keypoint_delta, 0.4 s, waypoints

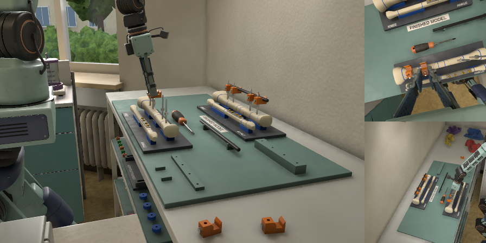R -103 222 1095, 20 98 6, 31 -1 -95, 17. Base. Camera 357, 0 29 96, 100 0 0

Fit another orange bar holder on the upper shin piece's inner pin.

R500505500503501493498501507 B500500500
